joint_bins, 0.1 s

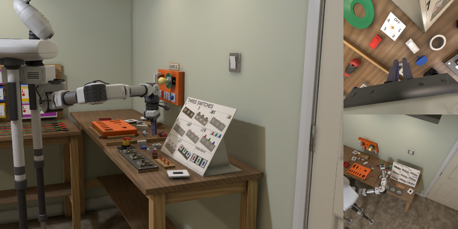R joints 52 101 -90 105 -81 84 71, 748 19 926, 7 3 -100, -30 -95 -5, 11. Torso joints 608. Base. Camera 688 -1881 1348, 8 98 -17, 100 -8 1

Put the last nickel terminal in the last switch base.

139 128 129 132 129 130 109 19 128 128 128 128
